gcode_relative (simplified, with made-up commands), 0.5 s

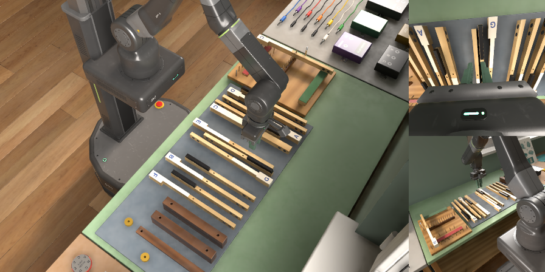R 598 -73 109, 0 1 -100, 2 -100 -1, 17. Base. Camera 918 -766 1258, -33 45 -83, 81 59 -1

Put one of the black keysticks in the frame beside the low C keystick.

G91 G1 X2.2 Y-14.9 Z-37.8
